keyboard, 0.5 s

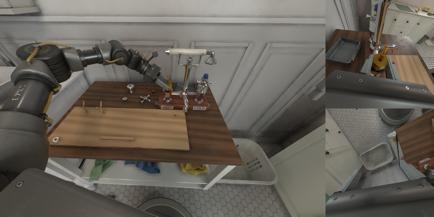R 463 183 226, 0 100 1, -96 0 28, 110. L 26 323 509, 82 53 -23, -27 0 -96, 36. Base. Head 16 44. Camera 456, 0 70 72, 100 0 0

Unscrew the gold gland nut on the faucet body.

L> d1 r2 s2 q51 x15 B 0 0 -0.1
